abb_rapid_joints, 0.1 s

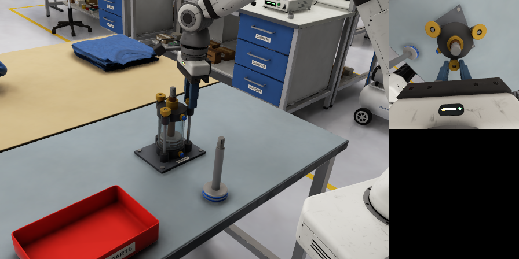R joints -35 28 96 0 56 -51, 509 315 164, 0 0 -100, 100 -7 0, 25. Torso joints 480. Camera -327 716 611, 77 -39 -50, -41 -91 7
MoveAbsJ [-35.1,28.2,96.2,-0.2,55.7,-50.8], vmax, fine, tool0;
g_MoveTo 24.7;
Set_torso [479.9];

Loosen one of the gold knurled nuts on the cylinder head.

MoveAbsJ [-35.1,28.1,96.1,-0.2,55.7,-82.3], vmax, fine, tool0;
g_MoveTo 0.0;
